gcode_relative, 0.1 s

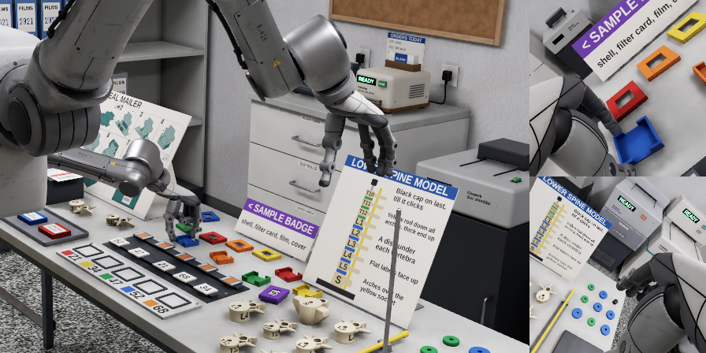R 487 -427 401, 0 0 -100, 100 0 0, 104, tips 9 -10 133, 25 112 135, 7 113 135, -11 113 131. L 689 311 17, 0 0 -100, -100 8 0, 23, tips 14 -23 134, 16 -77 136, 7 -47 80, -10 -43 71. Base. Camera -470 -1332 782, 62 73 -29, 77 -64 5

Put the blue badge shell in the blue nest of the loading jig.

T2 G91 G1 X0.0 Y0.1 Z1.2 A0.0 B0.0 C0.0 S6.6
T2 M100 (thumb) 1.1 -4.3 -1.2
T2 M100 (index) 1.0 4.0 -0.9
